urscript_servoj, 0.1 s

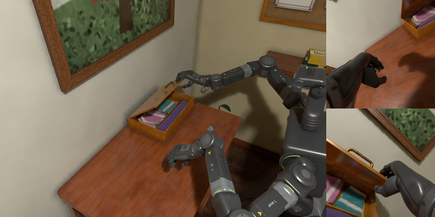R joints 121 44 -115 96 17 -49 97, 718 -222 215, 69 -3 -72, 72 -2 69, 29, tips 15 25 125, 20 69 126, 4 69 126, -13 70 122, -27 71 109. L joints 117 67 -93 127 63 -80 69, 490 271 152, 11 1 -99, -98 -13 -11, 23, tips 15 -28 125, 21 -66 125, 4 -66 125, -12 -66 121, -28 -68 109. Torso joints 183. Camera 237 894 982, 37 -69 -62, -88 -47 0
servoj([2.1129, 0.7640, -2.0135, 1.6805, 0.2952, -0.8531, 1.6925]) # right
rq_move(177) # right
set_thumb([0.015, 0.025, 0.125]) # right
set_index([0.020, 0.069, 0.126]) # right
set_middle([0.004, 0.069, 0.126]) # right
set_ring([-0.013, 0.070, 0.122]) # right
set_little([-0.027, 0.071, 0.109]) # right
servoj([2.0355, 1.1748, -1.6198, 2.2095, 1.1002, -1.3937, 1.2045]) # left
rq_move(194) # left
set_thumb([0.015, -0.028, 0.125]) # left
set_index([0.021, -0.066, 0.125]) # left
set_middle([0.004, -0.066, 0.125]) # left
set_ring([-0.012, -0.066, 0.121]) # left
set_little([-0.028, -0.068, 0.109]) # left
set_torso([0.183])

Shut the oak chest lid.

servoj([2.0764, 0.7903, -2.0059, 1.7345, 0.2267, -0.8907, 1.7275]) # right
rq_move(180) # right
set_index([0.020, 0.068, 0.126]) # right
set_middle([0.004, 0.068, 0.126]) # right
set_index([0.021, -0.066, 0.126]) # left
set_ring([-0.012, -0.066, 0.122]) # left
set_little([-0.028, -0.068, 0.110]) # left
